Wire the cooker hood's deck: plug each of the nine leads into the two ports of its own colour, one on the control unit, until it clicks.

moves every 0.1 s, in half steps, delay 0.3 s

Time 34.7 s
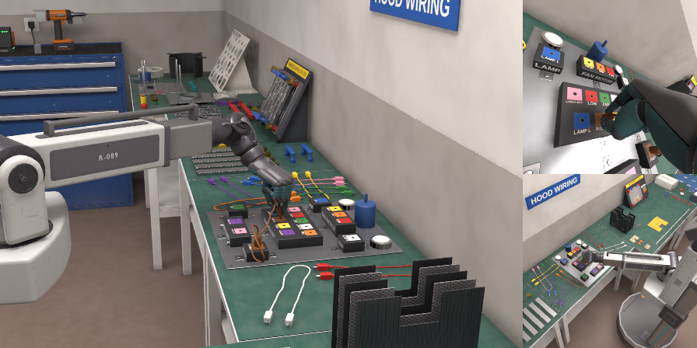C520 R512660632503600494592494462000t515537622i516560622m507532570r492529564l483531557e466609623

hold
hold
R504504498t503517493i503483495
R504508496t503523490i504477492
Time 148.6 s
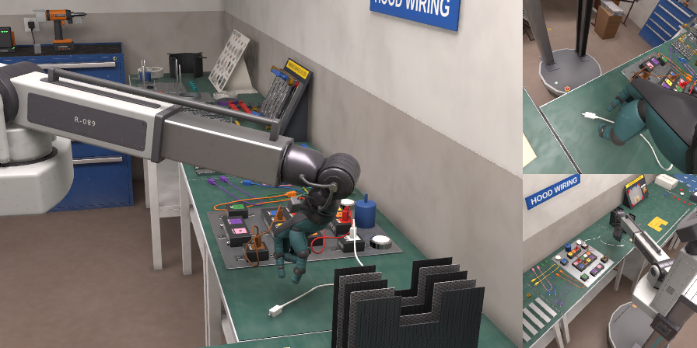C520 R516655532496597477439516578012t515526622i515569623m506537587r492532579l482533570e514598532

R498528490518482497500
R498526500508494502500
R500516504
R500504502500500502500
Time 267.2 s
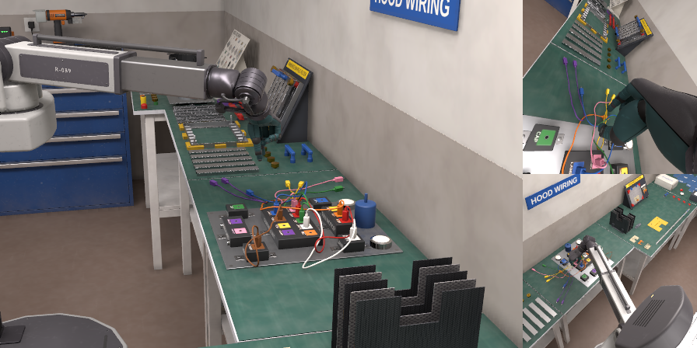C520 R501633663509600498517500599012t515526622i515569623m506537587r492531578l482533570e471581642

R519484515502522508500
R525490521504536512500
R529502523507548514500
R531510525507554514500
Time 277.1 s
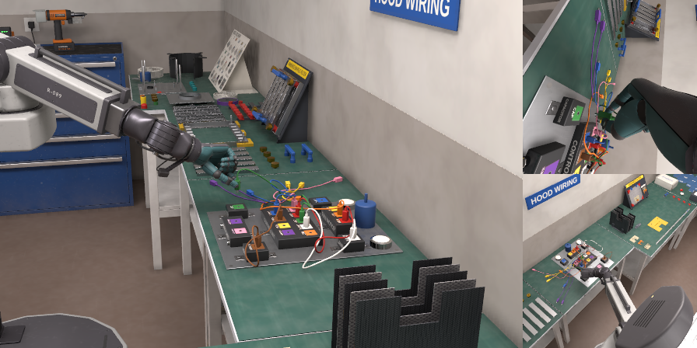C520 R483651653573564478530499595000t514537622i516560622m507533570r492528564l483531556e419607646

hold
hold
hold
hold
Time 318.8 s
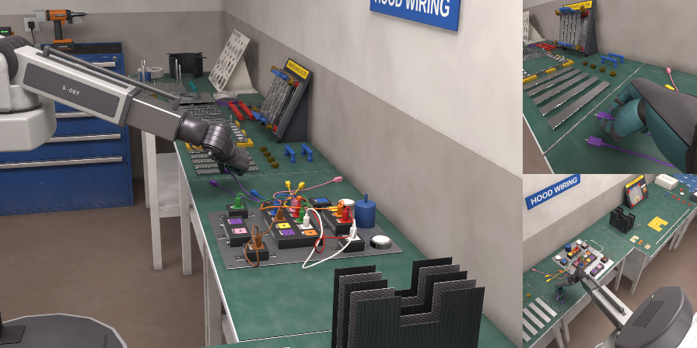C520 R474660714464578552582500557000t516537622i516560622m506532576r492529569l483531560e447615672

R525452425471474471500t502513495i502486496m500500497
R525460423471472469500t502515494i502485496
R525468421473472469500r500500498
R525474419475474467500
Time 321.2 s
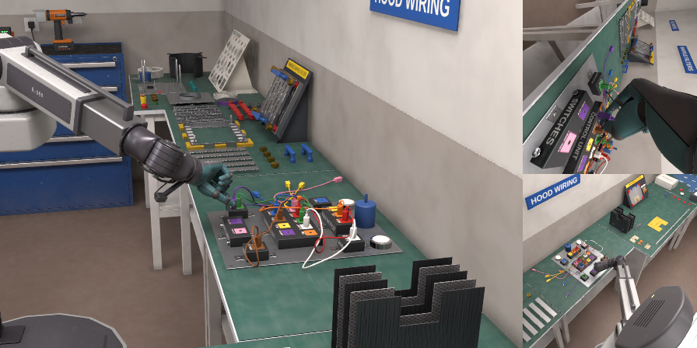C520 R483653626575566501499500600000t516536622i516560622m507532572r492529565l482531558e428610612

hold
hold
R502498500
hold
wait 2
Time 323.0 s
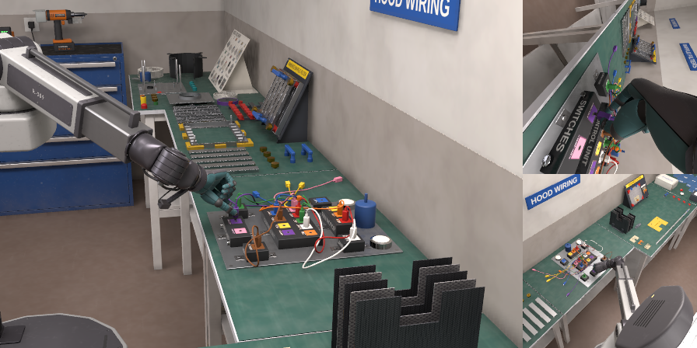C520 R484659626572569502499499600000t517536622i516560622m507532573r492529565l483531558e431614612

R500504500t502509496i501493498m500500499
R500506498t502511496i501491498l501500500
R498506496t503511496i502489497m500500498
Rt503512495i502486496r500500498l501500499
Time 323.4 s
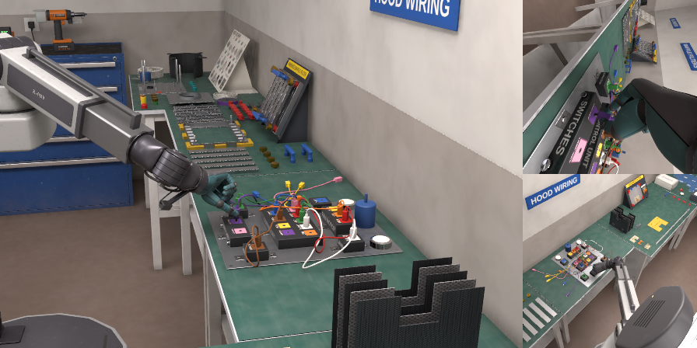C520 R485659627572569502499499600000t516536622i516560622m507532573r492529565l483531558e432614612

R500504500t503513495i502484496
R502506502t503514494m500500499
hold
Rt504515494
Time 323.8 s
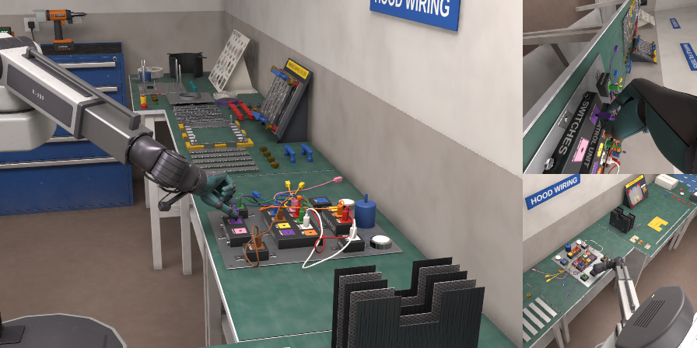C520 R484660627572569502499499600000t516538621i516560622m507532571r492529564l483531557e431614612

hold
hold
R508502500499500514500
R510500500501500530500t504514495i502487496
R510500500502500538500
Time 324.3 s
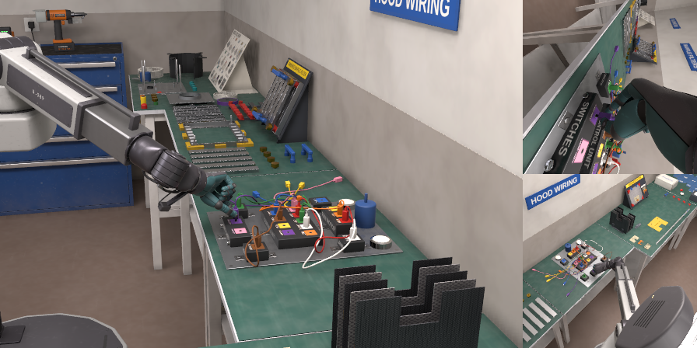C520 R484660627572569502499499600000t516537621i516559622m507532570r493529564l483531557e431615612

R508500500502500538500
R506500498502500538500t504513495i502488496
R506500498502500540500
R506500500502500540500i502488497
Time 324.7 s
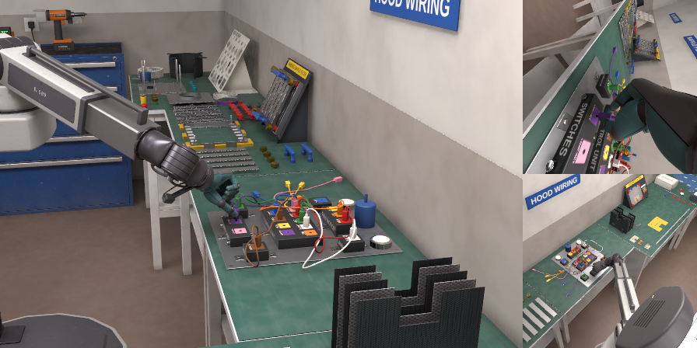C520 R485660627557582502499498600000t516537621i516560622m507532570r493529564l483531557e441609611

R510500502502500538500t502512496
R510502502502500538500t499512495
R508502502502500538500t499513495i502486496
R508502502501500536500
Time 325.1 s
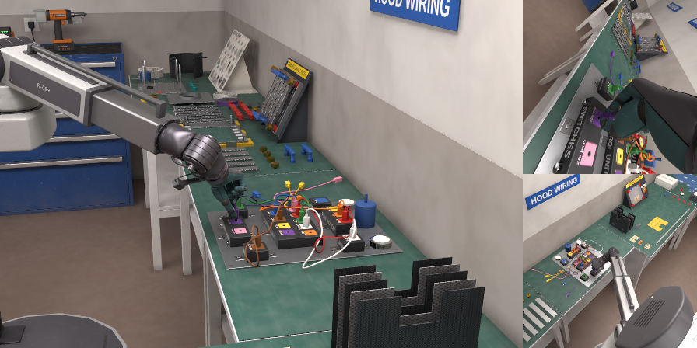C520 R485660626535594503500497600000t518537621i516560622m507532570r493529564l483531557e450606610

R506502500501500530500
R502502500500500512500
R500502500500500494500
R498502500500500490500
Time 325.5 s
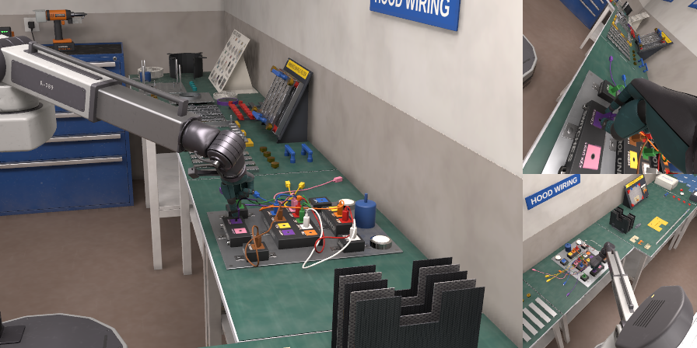C520 R485660627506600504501496600000t515537621i516560622m507532570r493529564l483531557e465605609

hold
hold
R500504500t503516494i503484495r499500499
R498504500t504523490i504477492
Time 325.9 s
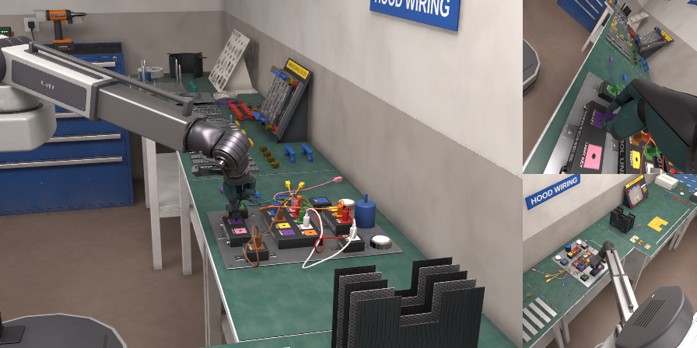C520 R485660627507600504501496600000t514537621i516560622m507532570r493529564l483531557e464605609

R498506500i504476491
R500508500t504524490
R500510500
R500512500
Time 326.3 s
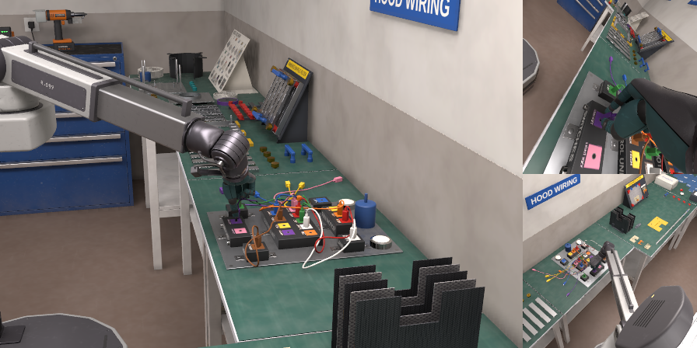C520 R485660627508600504501496600000t514537621i517559622m507532570r492529564l483531557e463605609

hold
R502512498
hold
hold
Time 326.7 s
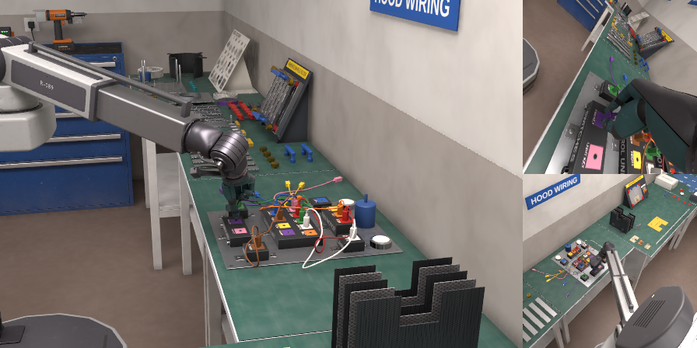C520 R485661627508600504501496600000t512538621i518559622m507532570r492529564l483531557e463606609

R502510500
hold
Rt506526487i503473488
R502512500t507528486i504471487
R504514500i504470487
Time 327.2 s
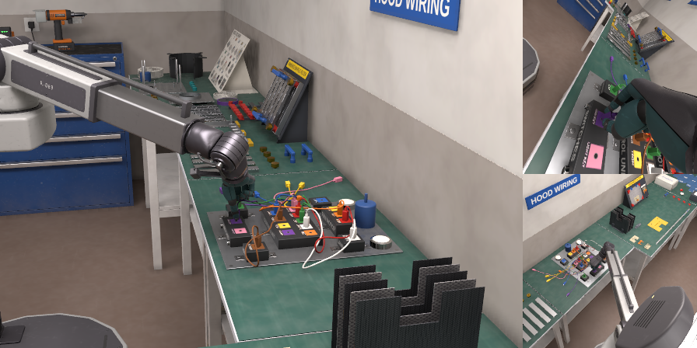C520 R485661626508600504501496600000t512538621i518559622m507532570r492529564l483531557e463606609

R502516500t508529485
R500518500
R500520498
R502520498
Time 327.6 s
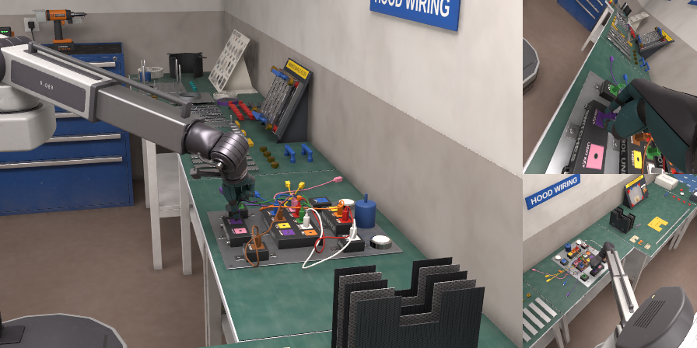C520 R485661626508600504501496600000t511538621i517559622m507532570r492529564l483531557e463606609

R504518498
R506518498
hold
R504518500
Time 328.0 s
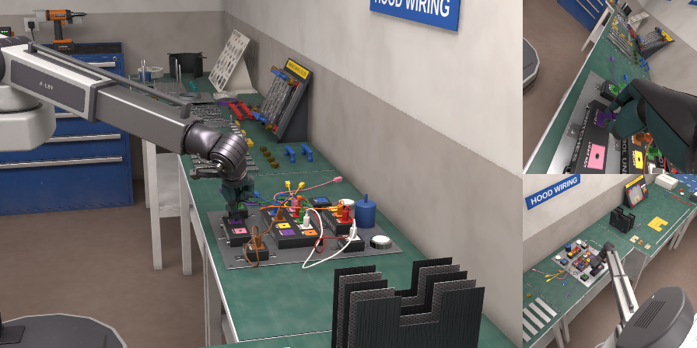C520 R485661626508600504501496600000t510538621i517559622m507532570r492529564l483531557e463607608

hold
hold
R502512500t508526488i505474489m500500502r499500500l500500502
R502508500t506512495i502487496m500501508r500501506l500500506
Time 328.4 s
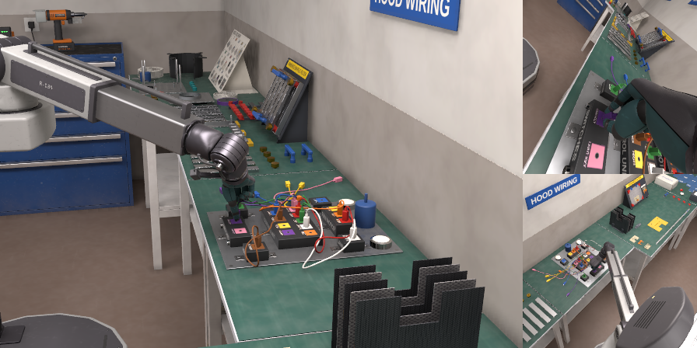C520 R485661626508600504501496600000t511538621i517559622m507532570r492529564l483531557e463607608

R502504500t505494500i500504501m500502512r500501506l500501511
R502500500t505488500i499510501m500502509r499502511l500501507
Rt504487501i498511501m499504511
R500496500m499505511r500500505l500501502
R500490502t500497500i499502500m499505510r500501503l500501505
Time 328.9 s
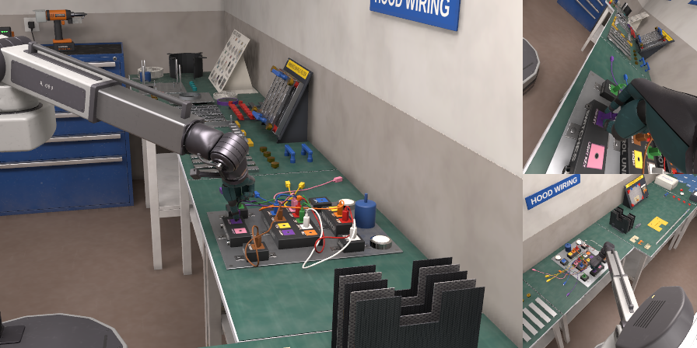C520 R485661626508600504501496600000t512537621i517560622m507533576r492529569l482531562e463606609

R502484502t500501500m500504507r500501501
R502474502i500499500m500502504
R502466502
R502466500m500498497
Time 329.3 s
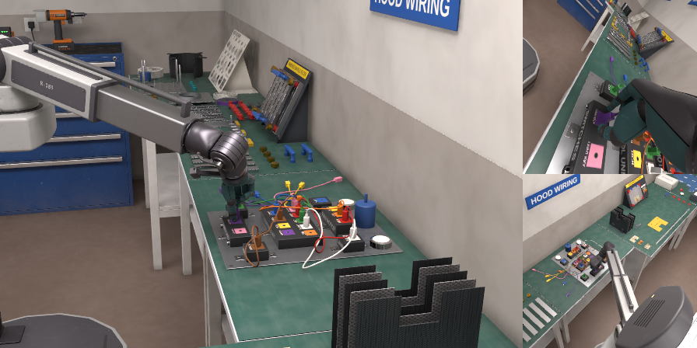C520 R485660626508600504501496600014t515525622i515570623m506537588r491531577l482532568e463605608

R502472500m500498495
R500484500m500498496
Rm500499498
hold
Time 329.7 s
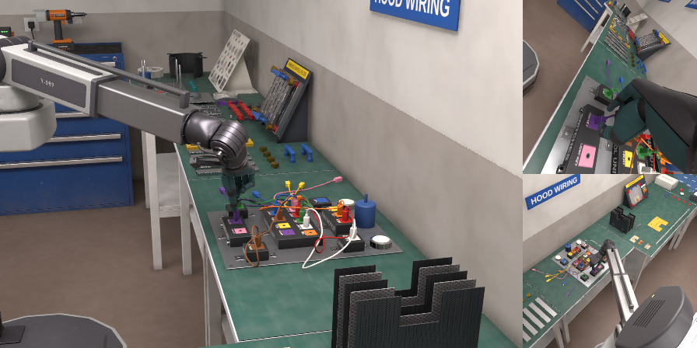C520 R485653626508600504501496600013t516526622i515569623m506538590r491532578l482532570e463598609

hold
hold
R502486502502514502500
R504474504504532506500
R502474506506544506500
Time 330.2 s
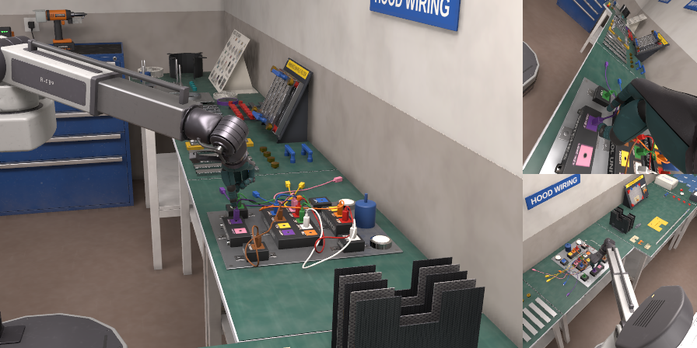C520 R485651626508600504501496600012t516526622i515569623m506537587r491532578l482532570e463598609

R504484506506552506500
R504488506508554506500
R504490506508554504500
R504492506508554504500
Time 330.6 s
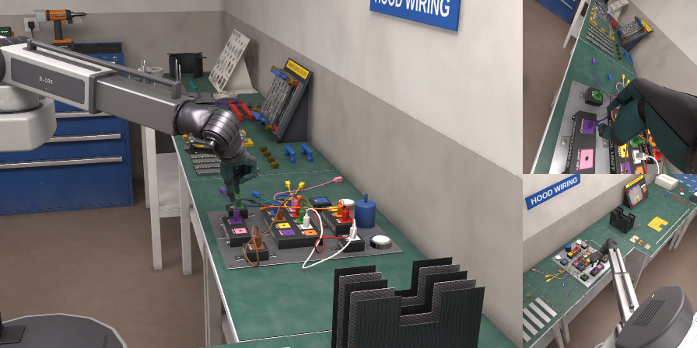C520 R485647627505600506531493595012t515526622i515569623m506537587r491532578l482532570e456595609

R502494506510556502500
R502494506510556502500
R502494506510554500500
R502494506510554500500
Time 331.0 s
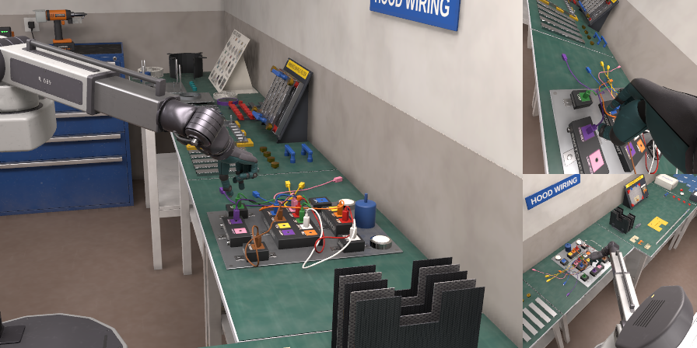C520 R486645628505599511566489574012t515526622i515569623m506537587r491532578l482532570e446594613

R502494506510554498500
R502496506508554498500
R502496508508554498500
R502498508508554496500
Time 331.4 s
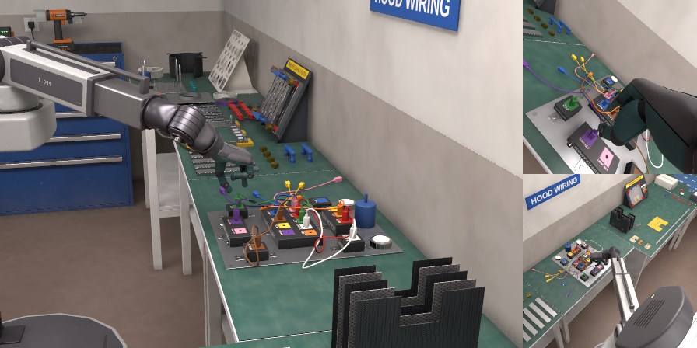C520 R487643630510598515590484541012t515526622i515569623m506537587r491532578l482532570e437594620

R502498508508556494500
R502500508508556494500
R500504508506554494500
R500510508504546494500
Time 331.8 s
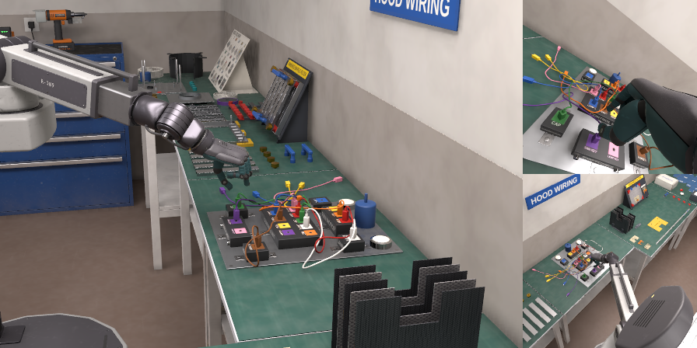C520 R487642631519597516598480500012t515526622i515569623m506537587r491532578l482532570e428595631

R502514506504538494500
R504512504502522498500
R502504502500508500500
hold
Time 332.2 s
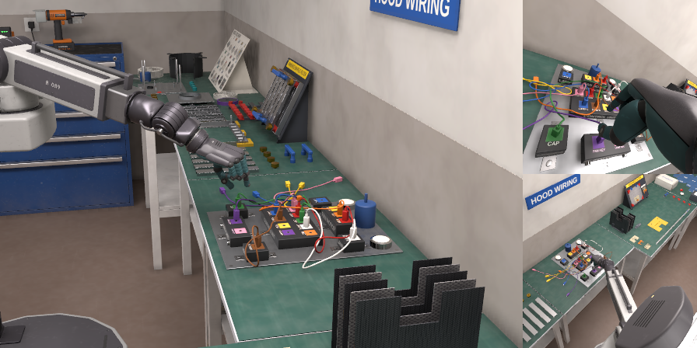C520 R487643632528595512592477469012t515526622i515569623m506537587r491532578l482532570e424597640

hold
R502502500i500501500
Rt514505501i500514500m500502503r500500501
Rt538524493i501537494m498522526r499507516l499501502
Rt549543479i504556481m497572534r494546539l492519526
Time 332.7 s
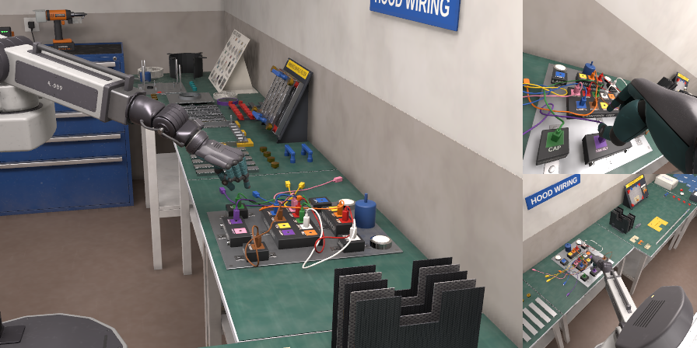C520 R487644632529595511590477462012t515526622i515569623m506537587r491532578l482532570e424598643

Rt535557463i510554471m497597512r492584529l481557530
Rt502558457i508532478m500586484r493593500l477577510
Rt489538470i507512489m502546476r498561482l486565487
Rt489517487i504503497m502510492l493529486
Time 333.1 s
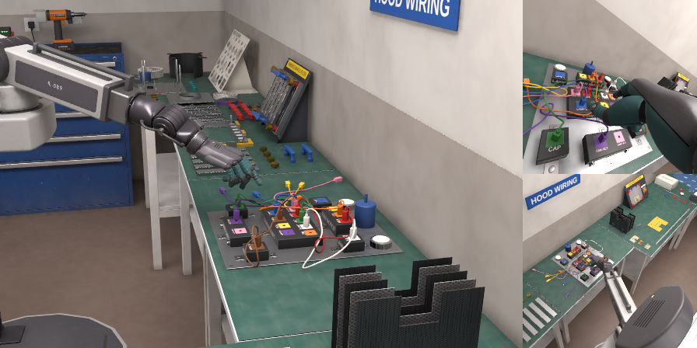C520 R487645632529595511590477463033t568566604i519625607m503602623r485574617l474553597e424598643

Rt495501501i502485512m501495504r500509492l500508494
Rt499489512i498439521m500453522r500485510l501494505
Rt494478520i494406495m500407505r504432517l507464516
Rt483470522i493416466m501399469r508399487l516429501
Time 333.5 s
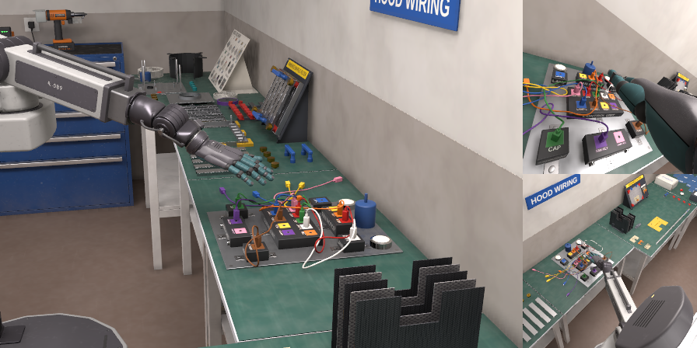C520 R487645632529595511590477463023t559602574i526637596m504644603r483634600l458614587e424598643

Rt479477515i496456462m502434456r508415458l519427475
Rt483484508m501476467r505459457l508452466
Ri499497492r502489475l506483476
Rt497497500i500498493m500498492l505497491
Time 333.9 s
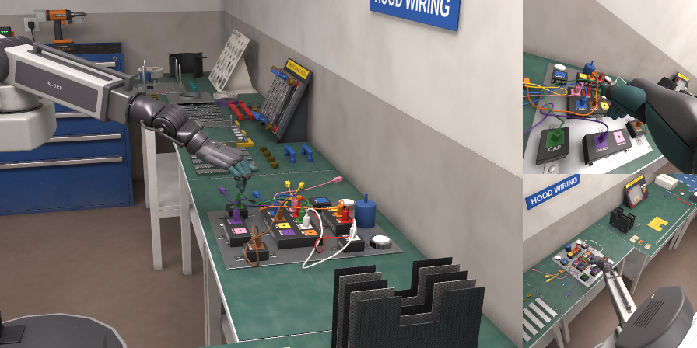C520 R487645632529595511590477463000t543574600i520535584m506535591r490537595l473546593e424598643

R502504500t499498500i500499495m500499494r500498495l503499493
R504528502t502498499l501499497
R508552504t500499500l501500497
R506568502t500499500
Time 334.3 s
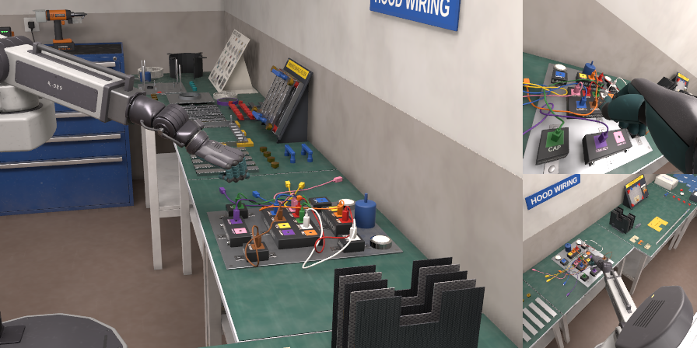C520 R487645632529595511590477463000t534567602i519532575m506529577r492526571l480529569e424598643

R504572500
R502560500
R500542500t498500500
R500528500
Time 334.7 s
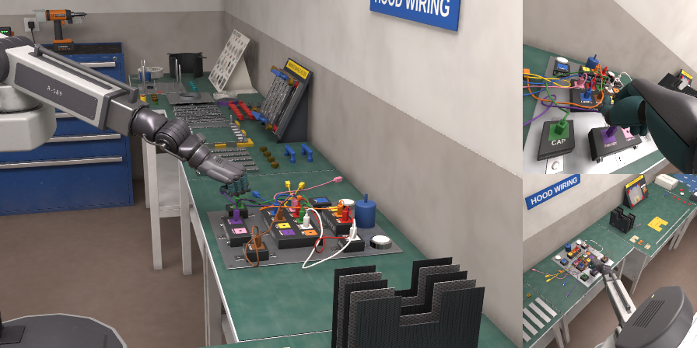C520 R488658633529595511590477463000t536565601i519532574m505529574r492526569l481529565e426609643

R500522498m500499500
R500520498
R502524500r500501501l501500500
R504526502
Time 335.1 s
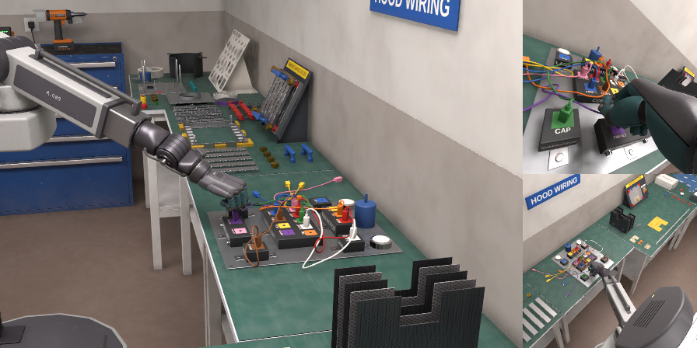C520 R488664632529595510590476463000t536565601i519532574m505529573r492526567l481529564e426614643

R504528504m500500502r499501504
R506528504m500500504r499501504
R506528504m499500505r500500507
Rm499500505
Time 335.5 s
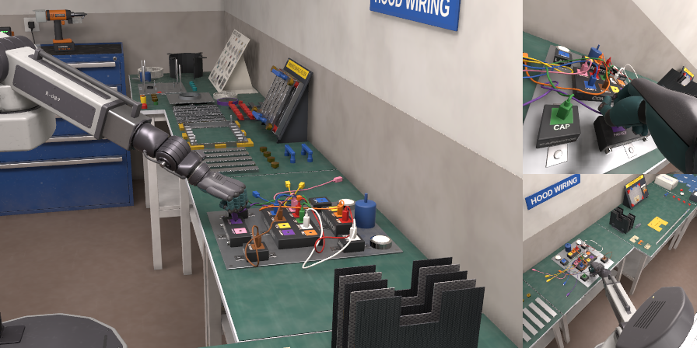C520 R488665632529595509590476463000t536565601i519532574m506528570r492527564l481529564e426615643

R504524502m498500506r500500507
Rm498500507
hold
Rm498500509r501500507
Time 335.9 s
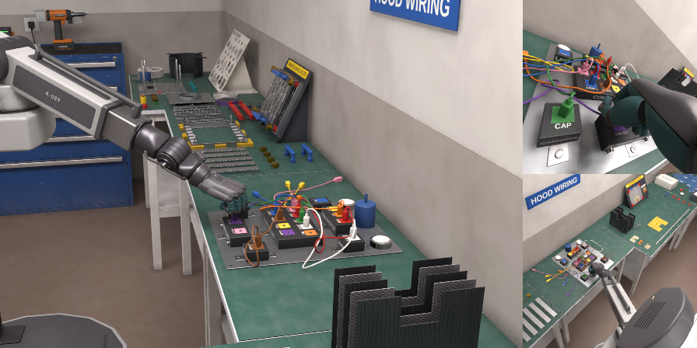C520 R488666632529595509590476463000t536565601i519532574m506528567r491526565l480529565e426616643

Rm499501510
Rr501501508
R506524504m499501511r501501508
R506524506m498501512r500501509
R508524504m498501513
R508526500m499502514
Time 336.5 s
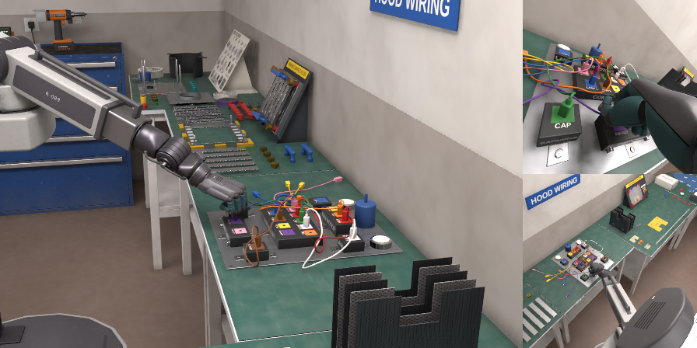C520 R488666632529595508590476463000t536565601i519532574m506528568r492526566l480529565e426616643

R506526498m499503515
R502528500r501501507
R502528502m499503515
R504528506m499503515
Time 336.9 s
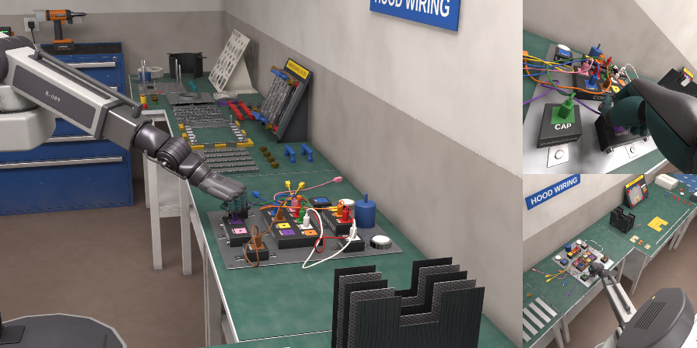C520 R488666632529595508590476463000t536565601i519532574m506528571r491526569l481529565e427616643

Rm499503515r500500504
R508530504r500500503
hold
R506530502m499504515r500500502
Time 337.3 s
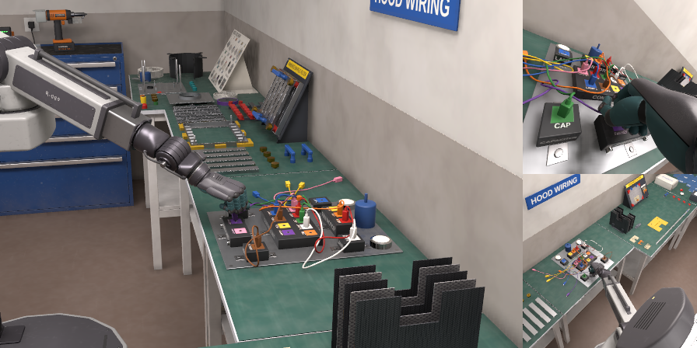C520 R488666632529595508590476463000t536565601i519532574m505529573r492527571l481529564e426616643

hold
Rr500500501
Rm500504515
Rr501499500
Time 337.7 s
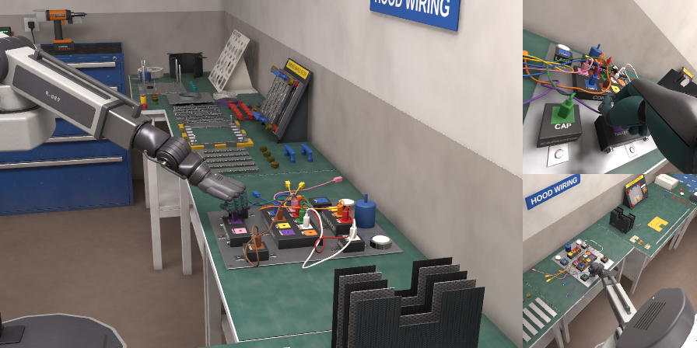C520 R488666632529595508590476463000t536565601i519532574m505529573r492526571l481529564e426616643

R506528502
R504516502r501499499
R502500502m499504516
R500482502m499504514
R500466500m499504511r500500498
R502450500m500501504
R502440500m500498496r499500499
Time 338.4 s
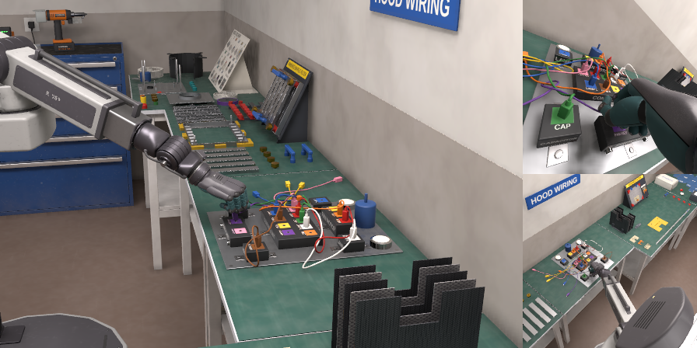C520 R488664632528595509590477463000t536565601i519532574m505530583r492526570l481529564e426614643

R502440502m500496489r499500499
R500450502m500497489
R502472500m501498492
Rm501499494
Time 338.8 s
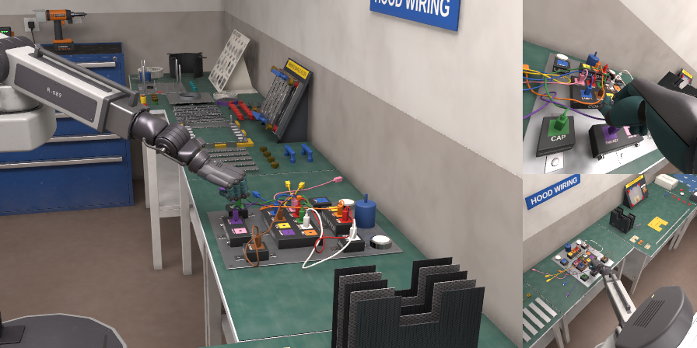C520 R488653632529595510590477463000t536565601i519532574m505531587r492526569l481529564e425604643

R502502500
Rm500500497
hold
Rt499499499i500501500
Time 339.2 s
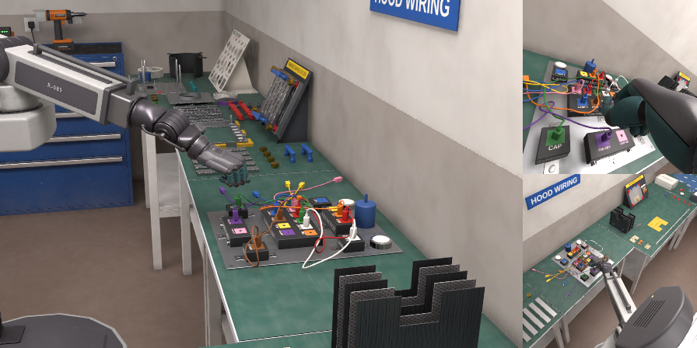C520 R488648632529595511590477463000t536565601i519532574m506529577r492526569l481529564e425601643

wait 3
R502502500t499500500
hold
hold
Ri500500501
Rt499494506i501501514m500500501
Rt499474517i502517536m500502504r500501501l501500501
Rt491452522i501547546m501502505r500501502l501501502
Rt483441516i497564531m501505509r500503506l501502504
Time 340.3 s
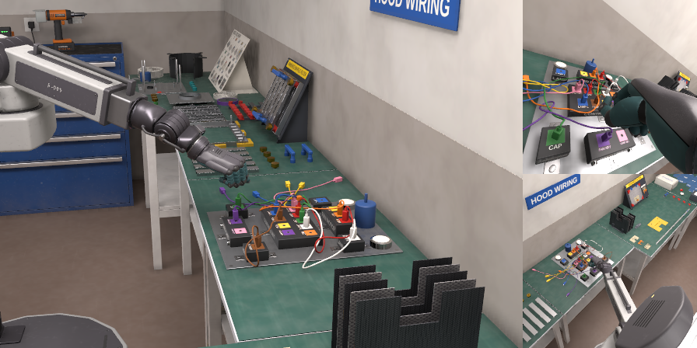C520 R488648632529595511590477463000t535564601i518532577m506529574r492526569l481529564e425601643

Rt487448505i496554508
Rt487469499i496530496m500504506
Rm500503504l501501502
Rr500501501l501501502
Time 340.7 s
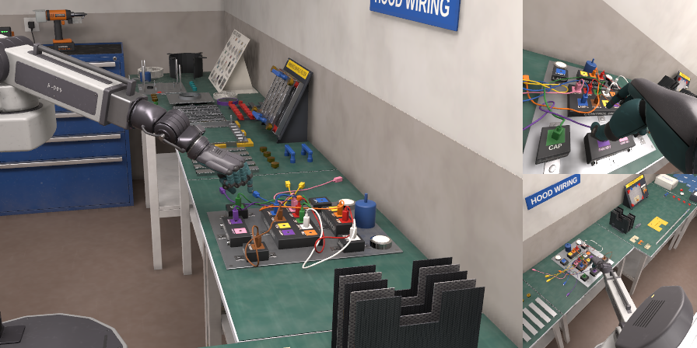C520 R488648632529595511590477463044t522504624i517592622m507533583r492528574l481530567e425601643

R502498500r500501501
R502480500500506500500r499501501l501501501
R502464500500512500500r499501501l500501501
R502478500500516500500
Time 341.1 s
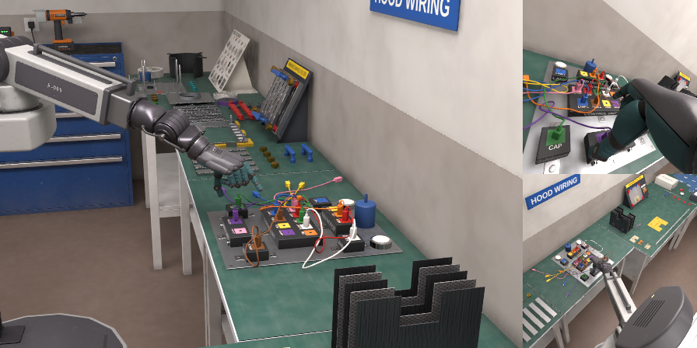C520 R488648632529595511590477463065t515490622i515604618m507536587r492530576l482531569e425601643

R504502500500518500500r500501501
R504512500500512500500l501501501
hold
hold
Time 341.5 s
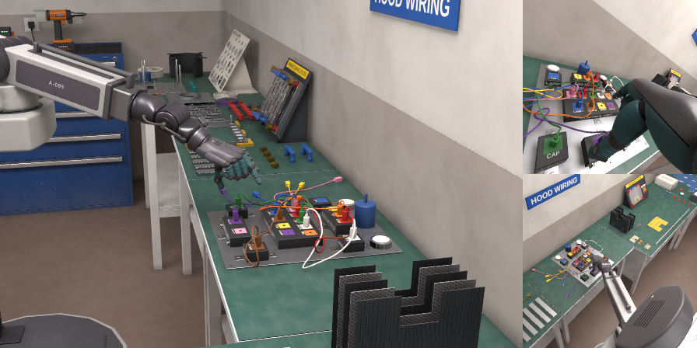C520 R488644632530595508585477453065t515490622i515604618m507536587r491531578l481532570e425597647

hold
Rt505503501i501502499m500501501
Rt531520502i503509496m499506514r499503504l500500502
Rt555550491i506524487m497547536r496523530l496508516
Rt553576471i509530479m497586526r491570537l487535531
Rt519586455i508526478m499596498r493592516l483568521
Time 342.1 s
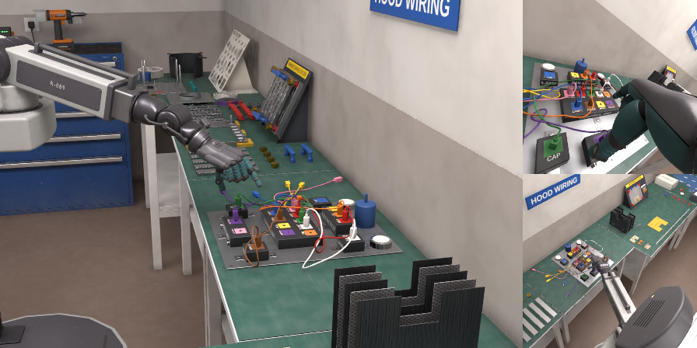C520 R488645632530595507584477451064t518492623i516605618m507537588r491531578l482532571e425598647

Rt486568460m501563481r495583485l483573497
Rt480537477l489549484
Rt489513491i501499501m501506495r500514490
Rt497497504i499463523m500480513r501497503l499504496
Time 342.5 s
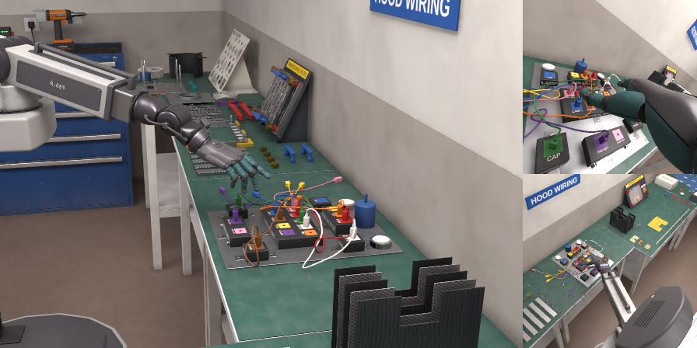C520 R488645632530595507584477451040t577578589i525637596m503629614r483611614l468582602e425598647

Rt497483517i495415515m500430517r502460521l501482512
Rt487473523i493403482m501398486r506412508l509443514
Rt479472518i495432459m501414457r508401470l517423490
Rt479483510i497473466m501456453r507432451l517436467
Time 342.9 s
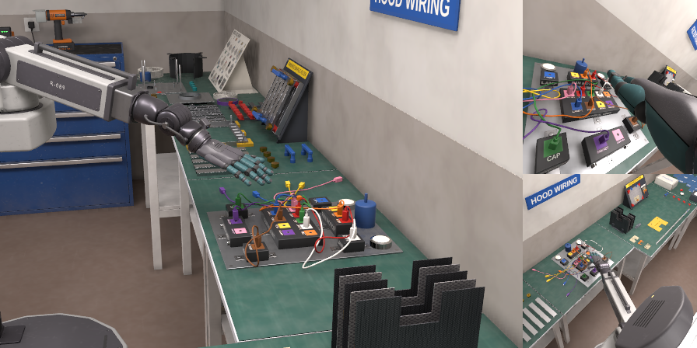C520 R488645632530595507584477451020t560600576i526632601m504638608r483636599l461616586e425598647

Rt487492503i499494489l514469466
Rt496496501i500498494m500497491l506493484
Rt499497500i500499496l501498493
R502514500498500500500t500496501r500500498
